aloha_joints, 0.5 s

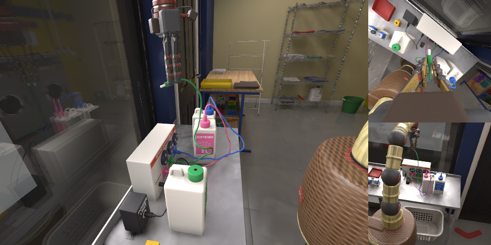R joints -8 16 16 72 -2 77 -39, 651 81 431, -2 -3 -100, 74 -67 0, 14. Torso joints 296. Camera 383 574 539, 39 -81 -44, -91 -41 -5
[-0.141, 0.277, 0.286, 1.248, -0.028, 1.352, -0.685, 0.11, 0.296]

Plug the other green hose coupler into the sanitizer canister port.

[-0.370, 0.319, 0.303, 1.271, -0.316, 1.472, -0.893, 0.00, 0.296]
